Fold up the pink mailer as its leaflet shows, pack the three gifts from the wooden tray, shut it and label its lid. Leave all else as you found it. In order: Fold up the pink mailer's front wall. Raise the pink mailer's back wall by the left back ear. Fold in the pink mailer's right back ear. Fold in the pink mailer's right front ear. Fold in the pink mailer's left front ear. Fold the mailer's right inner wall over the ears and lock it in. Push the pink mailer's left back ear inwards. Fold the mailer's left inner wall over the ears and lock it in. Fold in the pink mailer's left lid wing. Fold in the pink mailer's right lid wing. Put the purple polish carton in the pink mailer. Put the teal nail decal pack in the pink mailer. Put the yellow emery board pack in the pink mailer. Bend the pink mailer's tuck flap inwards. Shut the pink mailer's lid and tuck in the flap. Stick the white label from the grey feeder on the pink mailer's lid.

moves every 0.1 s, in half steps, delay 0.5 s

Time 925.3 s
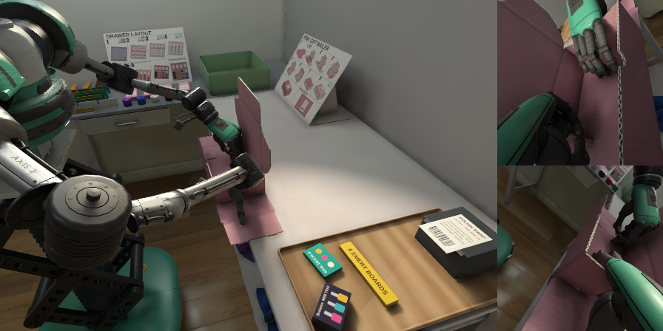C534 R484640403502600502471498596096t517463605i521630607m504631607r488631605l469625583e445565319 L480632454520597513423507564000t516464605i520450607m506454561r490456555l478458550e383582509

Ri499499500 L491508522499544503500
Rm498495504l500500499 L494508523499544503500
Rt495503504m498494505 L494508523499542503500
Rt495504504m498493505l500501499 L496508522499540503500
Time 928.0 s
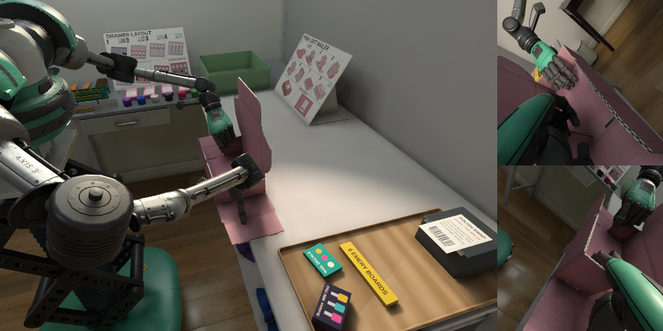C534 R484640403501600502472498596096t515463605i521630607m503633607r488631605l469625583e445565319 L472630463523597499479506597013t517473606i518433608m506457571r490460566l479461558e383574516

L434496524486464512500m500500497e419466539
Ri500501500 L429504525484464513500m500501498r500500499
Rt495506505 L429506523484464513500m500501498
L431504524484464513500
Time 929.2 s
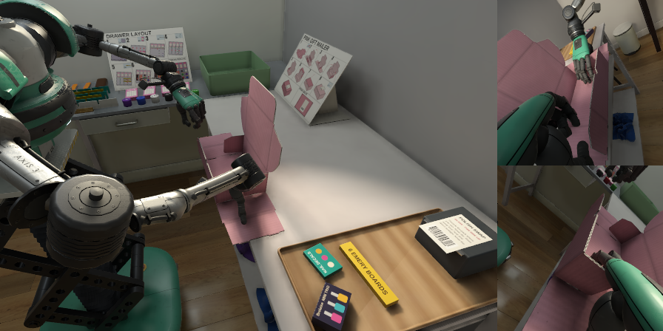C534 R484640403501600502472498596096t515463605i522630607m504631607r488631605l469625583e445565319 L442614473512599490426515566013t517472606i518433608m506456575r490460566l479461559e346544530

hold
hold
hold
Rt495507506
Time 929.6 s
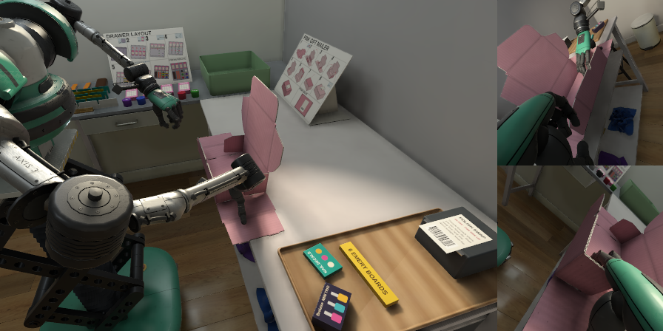C534 R484640403501600503472498596096t514463605i522630607m504631608r488631605l469625583e445565319 L428615473515598490418518554013t517472606i518433608m506456575r490460566l479461559e339531529

L507500501
Rm501481509
Rt496507506
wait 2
Lt500501501i499499502
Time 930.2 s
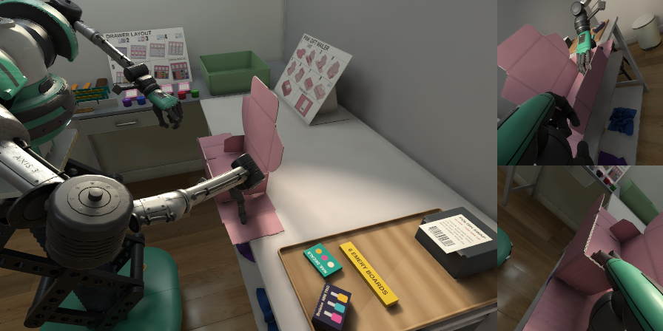C534 R484640403501600503472498596096t515463605i522630607m504631608r488631605l469625583e445565319 L428615473515598490418518554013t517472606i518433608m506456575r490460566l479461559e339531529

Rm501481508 Lt501507509i499491511m500500511r500501504l500501501
Lt500518516i498477516m499491531r499499524l501502514
Lt499530515i502469512m498462546r497473550l499490538
Lt498530508i504476505m498441536r498439548l493458546
Lt499521501i502487500m499450516r499442526l492438527
Lt498510499i503494499m500475502r500463504l495451504
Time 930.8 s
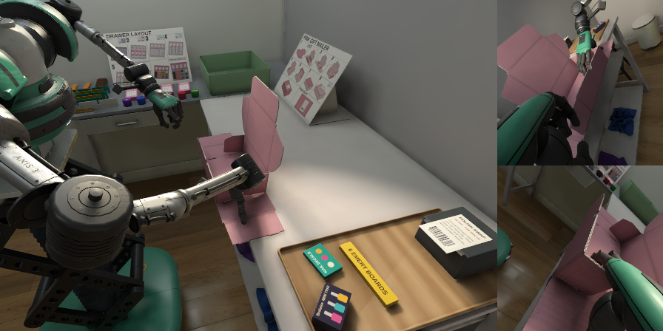C534 R484640404501600503472498596096t515463605i522630607m504631608r488631605l469625583e445565319 L428615473515598490418518554016t518474609i517430613m506457578r490460567l479461560e339531529

Lm500491499r500484498l499475493
Ll500491495
Ll500494497
Le493510499
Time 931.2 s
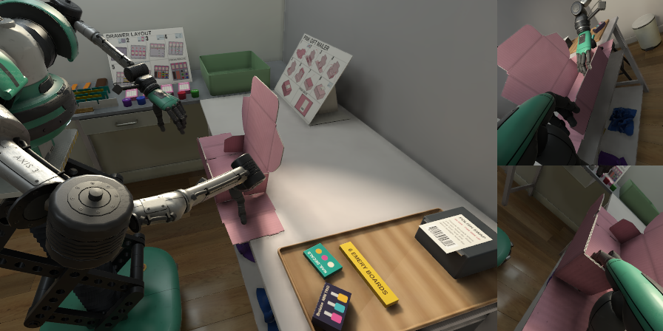C534 R484640404501600503472498596096t515463605i522630607m504631608r488631605l469625583e445565319 L428615473515598490418518554087t516506624i519398625m504410626r487419623l475436608e339531529

hold
Le493514499
hold
Le491514500
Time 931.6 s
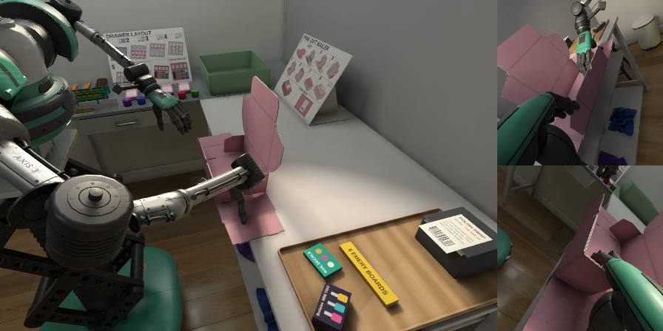C534 R484640404501600503472498596096t515463605i522630607m504631608r488631605l469625583e445565319 L428615473515598490418518554096t515512623i521394624m504394625r488393622l472399604e339531529

hold
Re500512509 Le492514497
hold
Rt495508506m500481508e499510512 Le495512498
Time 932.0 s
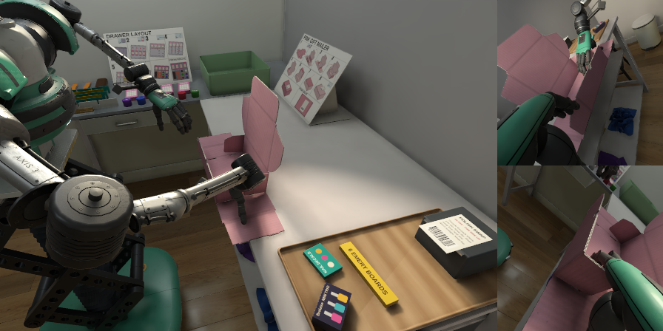C534 R484640404501600503472498596096t515463605i522630607m504631608r488631605l469625583e445565319 L428615473515598490418518554096t515512623i521394624m504394625r488393622l472396603e338533529

hold
Re501510511 Le495512498
hold
Rt496508507e500510509 Le492514497
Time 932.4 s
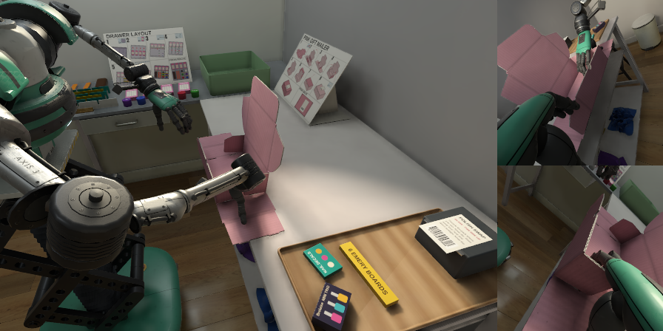C534 R484640404501600503472498596096t515463605i522630607m504631608r488631605l469625583e445565319 L428615473515598490418518554096t515512623i521394624m504394625r488393622l472396602e337535529

hold
Le493514495
Re503504510 Le491516496
Le490520494
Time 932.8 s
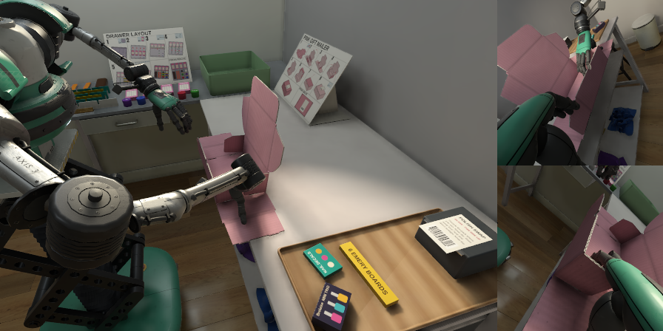C534 R484640404501600503472497596096t515463605i522630607m504630608r488631605l469625583e445565319 L428615473515598490418518554096t515512623i521394624m504394625r488393622l472396602e336537529

Le488516495
Le490520494
Le490520494
hold
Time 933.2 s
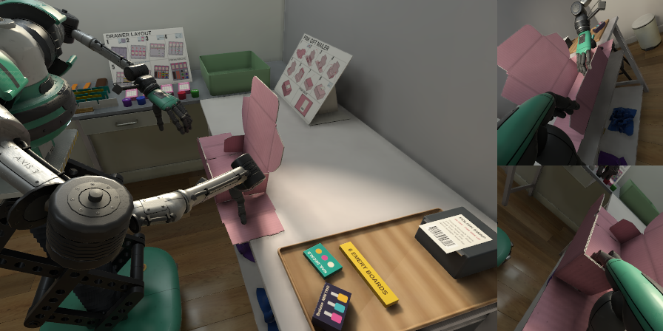C534 R484640404501600503472498596096t515463605i522630607m504630608r488631605l469625583e445565319 L428615473514598490418518554096t515512623i521394624m504394625r488393622l472396602e334540528

Rt497508506
Rm500483508
Rm500484508
hold
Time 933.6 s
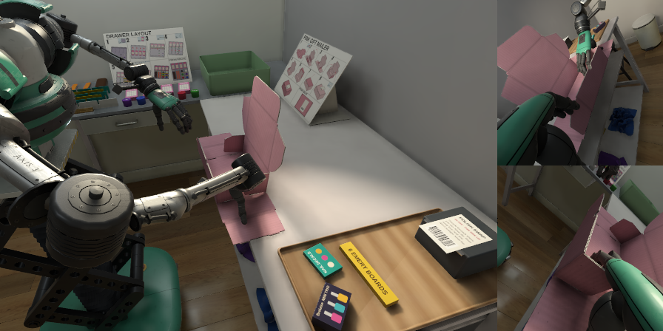C534 R484640403501600503472498596096t514463605i522630607m504629608r488631605l469625583e445565319 L428615473515598490418518554096t515512623i521394624m504394625r488393622l472396602e332544527

hold
L501520493504498507500
Rt498508507m500485509 L493548481509496513500
L494562479512498519500
L500556487513500521500
Rm500485508 L520538508512504519500e582476512
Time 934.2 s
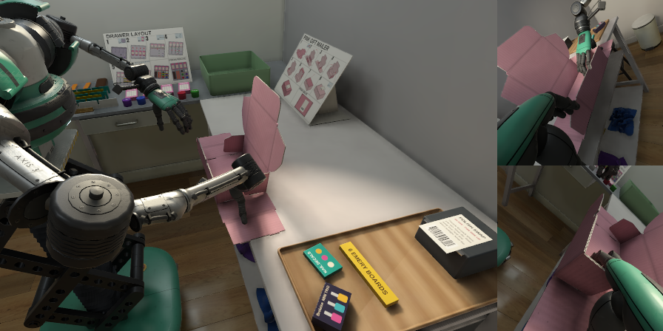C534 R484640403501600503472497596096t514463605i522630607m504629608r488631605l469625583e445565319 L428615473515598490418518554096t515512623i521394624m504394625r488393622l472396602e331544527

Rt498508506m499486507 L543518528509510513500e564488506
L562504538506516508500e555494503
Rt499508506 L573498537504520504500e558498500
Rm499487507 L578498526504526503500e568502497
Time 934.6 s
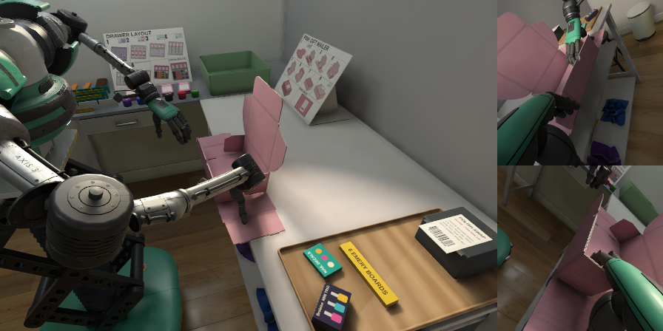C534 R484640403501600503472497596096t514463605i522630607m504629609r488631605l469625583e445565319 L426623470506600496416507554096t515512623i521394624m504394625r488393622l472396602e340541530

L583498509501532502500
L577502497499536498500
Rt499508507 L569502490496538497500
Rm500488506 L556504487496538497500
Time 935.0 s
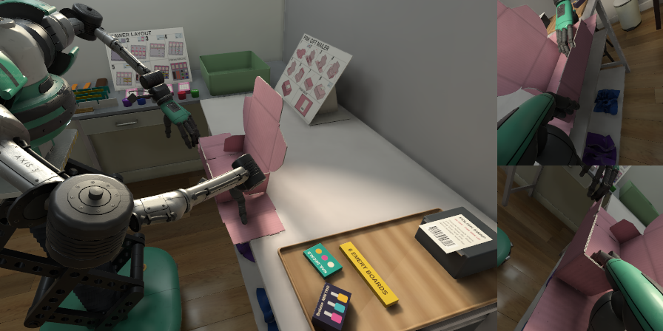C534 R484640403501600503472497596096t514463605i522630607m504629609r488631605l469625583e445565319 L433627476497600502420497561096t515512623i521394624m504394625r488393622l472396602e354538532

Rt499508507 L550504484496538497500
L544504480496538497500
Rm499489506 L539504476497540499500
L533502472500540500500
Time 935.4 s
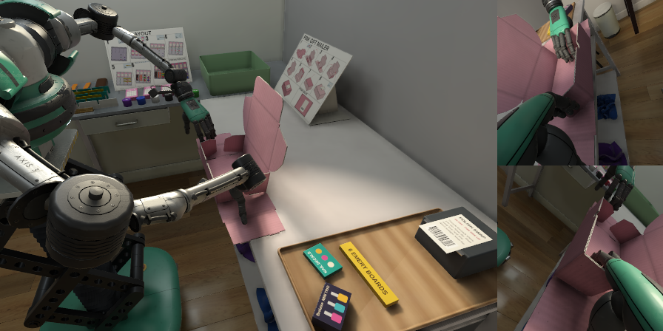C534 R484640403501600503471497596096t514463605i522630607m504629609r488631605l469625583e445565319 L448627478498600503436496577096t515512623i521394624m504395626r488393622l472396602e369538531

L527502464500540500500e556508474
Rt499508507 L518502455500538500500
Rm499490506 L508502449500534500500
L502502459500524500500i500497499
